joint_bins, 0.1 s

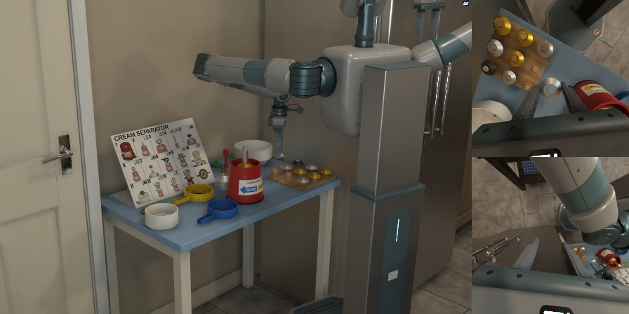R joints 51 135 2 131 154 -108 31, 132 -396 618, 0 0 -100, 0 100 0, 60. L joints 91 24 -115 125 -104 69 -27, 437 77 139, 0 0 -100, -77 64 0, 57. Torso joints 785. Base. Camera -1439 1388 883, 82 -48 -32, -51 -86 0

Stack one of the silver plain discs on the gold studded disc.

128 128 128 128 128 128 128 119 136 139 127 136 133 129 123 105 128 128 128 128
